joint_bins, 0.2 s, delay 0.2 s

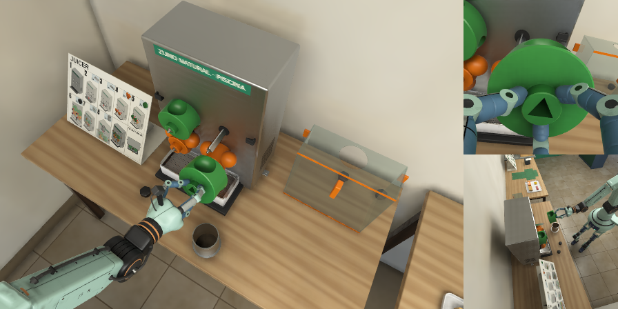R joints 22 4 128 9 -35 105, 519 -244 337, 84 -45 -28, -53 -80 -28, 33, tips 0 -24 145, 22 13 146, -21 12 146. Torso joints 198. Base. Camera 162 -371 1095, 53 4 -84, 10 -99 2

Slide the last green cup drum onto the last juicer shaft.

121 153 133 129 77 134 32 128 128 128 128 128 128 128 128 128 128 128 128 128
